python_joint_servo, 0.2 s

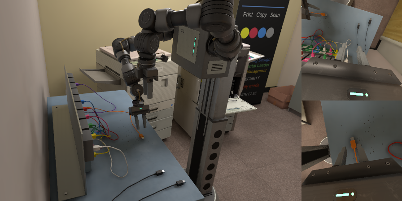R joints 74 5 -119 96 -36 -15 77, 398 54 63, -3 41 -91, 100 8 0, 32. L joints 127 39 -124 109 -75 27 -26, 480 319 392, -8 0 -100, 0 100 0, 32. Torso joints 919. Base. Camera 828 1154 789, -36 -83 -43, -93 37 6
right.servo_j([1.293, 0.094, -2.075, 1.667, -0.624, -0.260, 1.349])
right.gripper.move(0.032)
left.servo_j([2.208, 0.688, -2.161, 1.908, -1.306, 0.476, -0.454])
left.gripper.move(0.032)
torso.move(0.919)
base.move(0.000, 0.000, 0.000)

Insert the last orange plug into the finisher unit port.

right.servo_j([1.268, 0.080, -2.081, 1.621, -0.611, -0.251, 1.324])
left.servo_j([2.208, 0.688, -2.162, 1.907, -1.306, 0.477, -0.454])
